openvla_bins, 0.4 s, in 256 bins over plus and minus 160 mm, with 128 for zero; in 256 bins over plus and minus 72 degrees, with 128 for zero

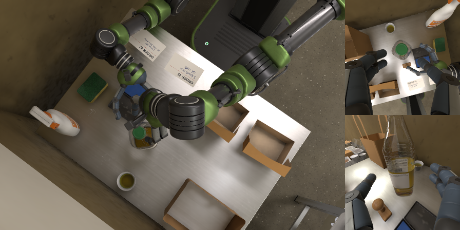R -110 -10 1114, 15 98 11, -99 15 -2, 109, tips 0 -64 145, 12 62 146, -12 63 146. L -76 24 927, -29 34 89, -56 -82 13, 61, tips 0 40 145, 12 -39 146, -12 -39 147. Camera 1258, 0 -13 -99

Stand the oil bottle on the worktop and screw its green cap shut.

129 129 128 128 128 128 220 128 128 128 128 128 128 128 128 128 128 128 128 128 128 128 125 128 128 128 128 128 128 128 128 128
